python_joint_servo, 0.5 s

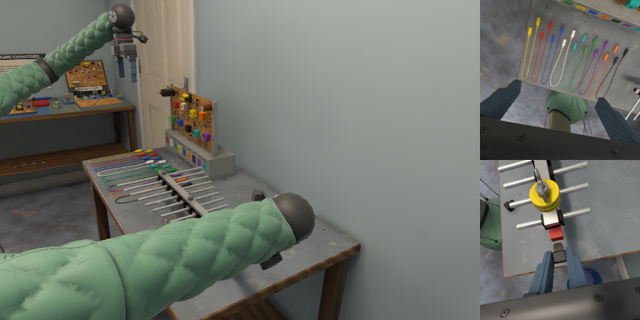R joints 100 50 -109 91 -48 71 96, 803 -242 99, -23 54 -81, 92 39 0, 19. L joints 129 88 -97 123 109 -116 66, 491 535 368, 0 0 -100, 47 -88 0, 110. Torso joints 551. Camera 674 -834 577, 17 91 -38, 98 -17 3
right.servo_j([1.739, 0.876, -1.903, 1.588, -0.832, 1.242, 1.675])
right.gripper.move(0.019)
left.servo_j([2.258, 1.542, -1.697, 2.138, 1.905, -2.023, 1.157])
left.gripper.move(0.110)
torso.move(0.551)

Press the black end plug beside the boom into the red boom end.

right.servo_j([1.739, 0.869, -1.901, 1.606, -0.837, 1.226, 1.695])
right.gripper.move(0.000)
